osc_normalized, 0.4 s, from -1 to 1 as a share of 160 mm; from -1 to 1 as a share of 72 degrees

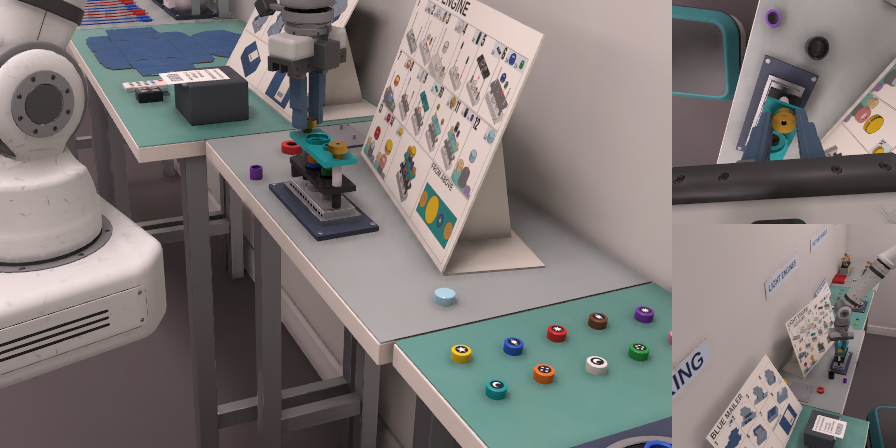R 482 73 119, 0 0 -100, 98 20 0, 23. Base. Camera -191 -827 481, 57 70 -42, 78 -62 2

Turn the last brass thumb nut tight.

[-0.004, -0.002, -0.002, 0.007, 0.004, -0.670, 0.68, 0.000, 0.000, 0.000]
